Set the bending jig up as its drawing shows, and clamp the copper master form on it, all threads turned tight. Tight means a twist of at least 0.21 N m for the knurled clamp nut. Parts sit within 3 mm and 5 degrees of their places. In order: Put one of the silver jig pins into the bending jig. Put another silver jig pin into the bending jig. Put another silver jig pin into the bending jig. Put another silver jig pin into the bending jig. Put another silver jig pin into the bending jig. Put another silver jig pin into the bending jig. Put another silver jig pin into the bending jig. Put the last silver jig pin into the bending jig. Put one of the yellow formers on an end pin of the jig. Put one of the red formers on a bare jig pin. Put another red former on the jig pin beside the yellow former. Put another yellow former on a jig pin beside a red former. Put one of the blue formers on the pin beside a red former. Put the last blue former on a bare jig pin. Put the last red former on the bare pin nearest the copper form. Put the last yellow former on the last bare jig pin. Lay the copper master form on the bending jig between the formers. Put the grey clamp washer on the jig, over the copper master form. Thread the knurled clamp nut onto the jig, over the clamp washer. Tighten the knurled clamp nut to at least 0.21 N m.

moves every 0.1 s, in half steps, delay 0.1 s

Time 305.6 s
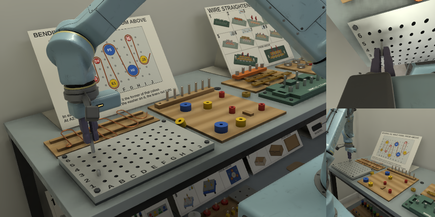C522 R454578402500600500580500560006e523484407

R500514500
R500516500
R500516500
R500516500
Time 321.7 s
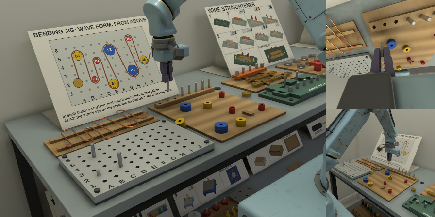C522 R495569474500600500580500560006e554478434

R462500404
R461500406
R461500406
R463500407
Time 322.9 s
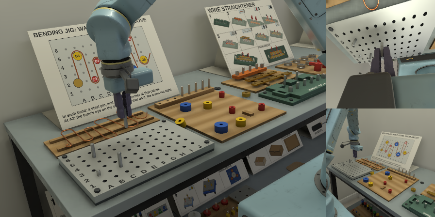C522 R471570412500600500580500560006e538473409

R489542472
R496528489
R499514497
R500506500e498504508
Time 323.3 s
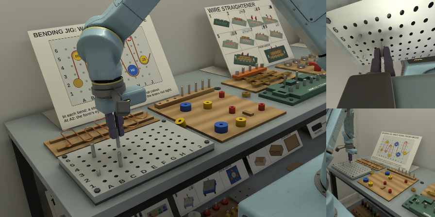C522 R468578405500600500580500560006e532476407

hold
hold
hold
R500506500
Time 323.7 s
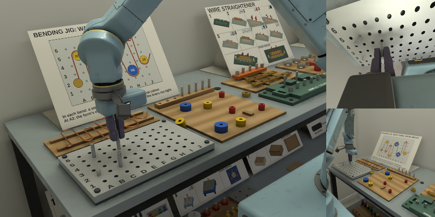C522 R468578405500600500580500560006e532477408

R502512501
R502514501
R500512500
R500514500
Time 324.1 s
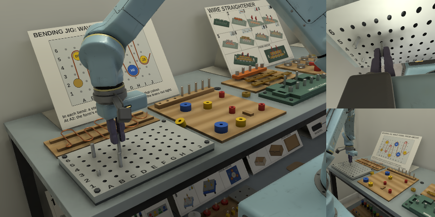C522 R468581405500600500580500560006e531478409

R500516500
R500516500
R500514500
hold
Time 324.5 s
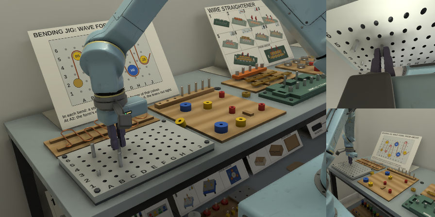C522 R468584405500600500580500560006e529479409

hold
hold
R500502500500500500510
R500502500500500500509
hold
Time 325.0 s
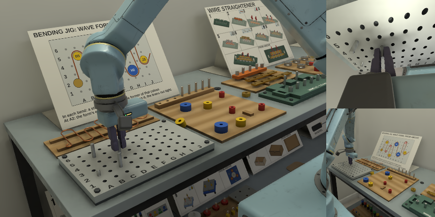C522 R468585405500600500580500560011e529479409

hold
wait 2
R500494500
R498486499
R498474499
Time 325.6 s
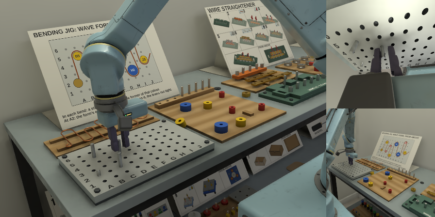C522 R468584405500600500580500560016e529479409

R499464502
R511460528
R524464556
R535476579
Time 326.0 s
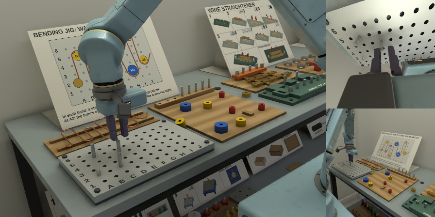C522 R468577407500600500580500560016e533476409

R540490588
R542498593
R543498594
R542498593
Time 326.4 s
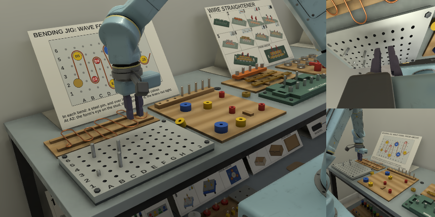C522 R477574425500600500580500560016e541474416

R543496594
R542498593e533506542
R542496593
R542498593
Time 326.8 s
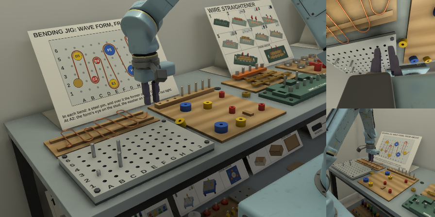C522 R485573443500600500580500560016e548474424

R542496593
R542498593
R542498593
R543496594
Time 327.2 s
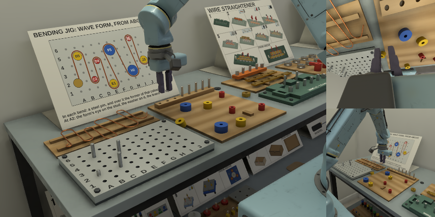C522 R494573464500600500580500560016e554477433

R542498593
R538502587
R532506576
R521514548
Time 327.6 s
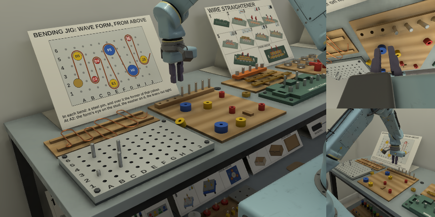C522 R504572486500600500580500560016e558481441

R509520518
R501514503
hold
hold
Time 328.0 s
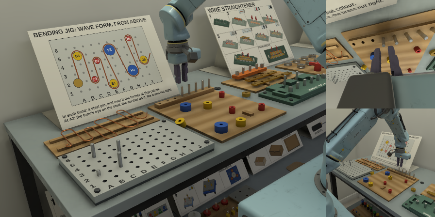C522 R507575493500600500580500560016e559484445

R500500500
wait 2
R500508500
R501518503
R501530503
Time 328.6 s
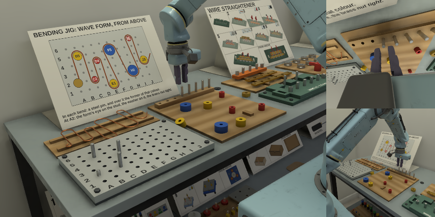C522 R507577493500600500580500560016e559485445

R500532500e501516516
R502528501e502514514
R505520503
R504510502
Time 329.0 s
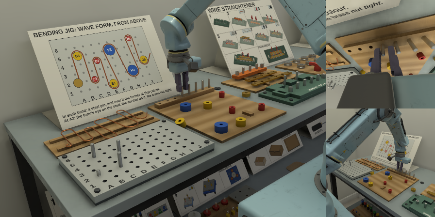C522 R507583493500600500580500560016e559488448

hold
hold
R500500500500500500484
hold
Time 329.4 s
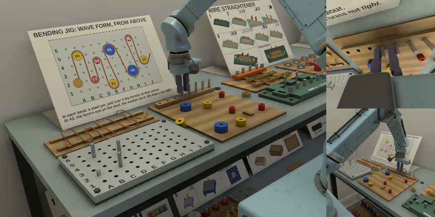C522 R507584493500600500580500560016e559488448

hold
hold
hold
hold
R500488500
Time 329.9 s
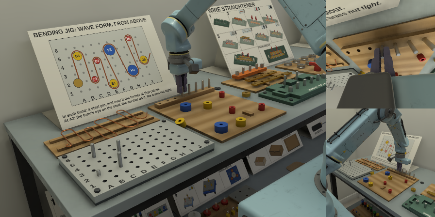C522 R507584493500600500580500560006e559488448

R500476500
R500464500
R497456496
R492448474
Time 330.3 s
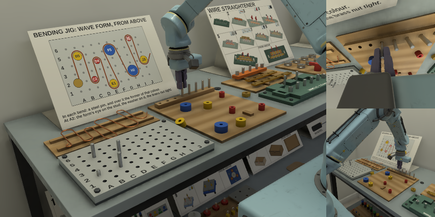C522 R507579493500600500580500560006e560486447

R488446447
R482466422
R477488409
R476498402
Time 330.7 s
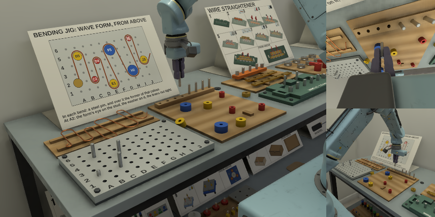C522 R505569483500600500580500560006e560478438

R478500398
R477500400
R477500400
R477500400
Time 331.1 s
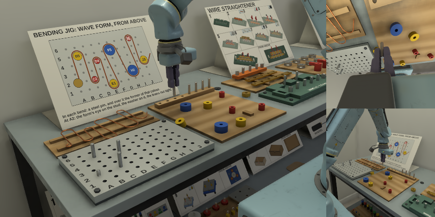C522 R501569464500600500580500560006e558472427

R475500399
R475500399
R477498400e489488463
R476498402
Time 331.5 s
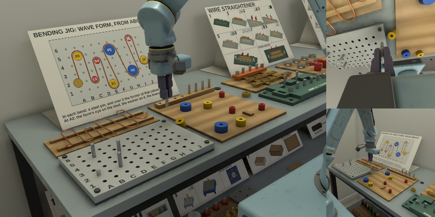C522 R495569439500600500580500560006e555468417

R475500399
R477500400
R477500400
R476502402
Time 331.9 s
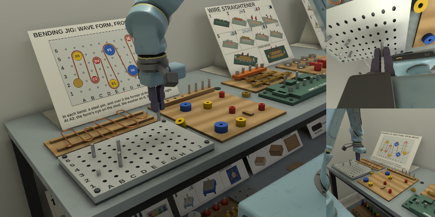C522 R490569420500600500580500560006e552466409

R477506405
R480524422
R488542443
R492542470
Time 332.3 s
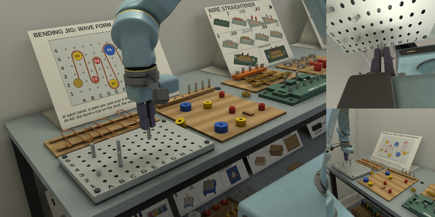C522 R485571398500600500580500560006e546467402

R497528488
R499516497
hold
hold
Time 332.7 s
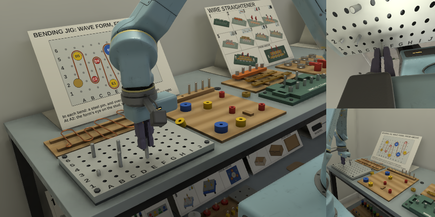C522 R484578393500600500580500560006e541469402

hold
hold
R500506500
R500512500
R500514500
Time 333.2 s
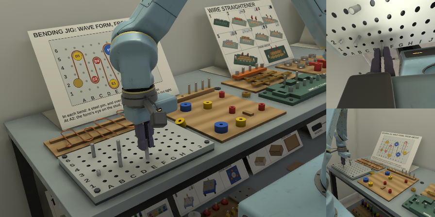C522 R484579393500600500580500560006e540469402

R500512500
R500514500
R500516500
R500520500
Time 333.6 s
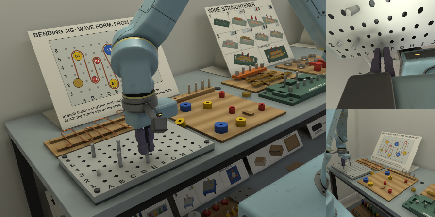C522 R484581393500600500580500560006e539470402

R500514500
hold
R502502501
hold
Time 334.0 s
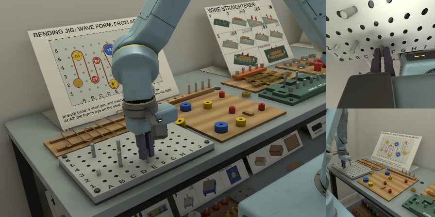C522 R484584393500600500580500560006e537472403

hold
R500502500501500498510
R500502500501500498509
hold
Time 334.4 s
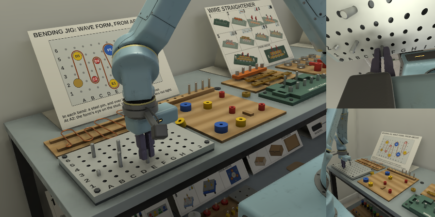C522 R484585393500600500580500560009e537472403

hold
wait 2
R500494500
R498486499
R498474499
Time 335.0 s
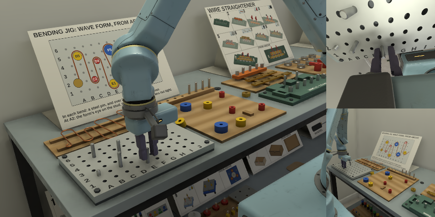C522 R484584393500600500580500560016e537472402

R498464504
R507460528
R516464559e542484524
R525476583
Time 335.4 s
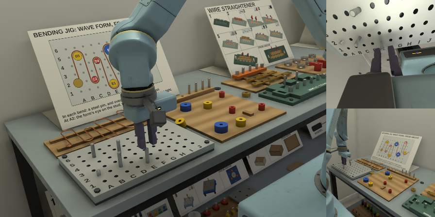C522 R484577395500600500580500560016e542469402

R526492594
R527498597
R528498598
R530496599
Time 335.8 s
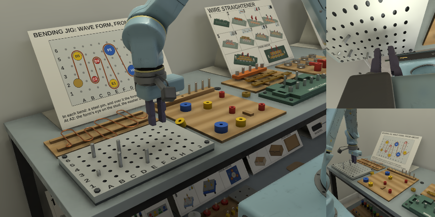C522 R489574413500600500580500560016e549468410

R529496601
R527498600
R527498600
R528498598499500502500
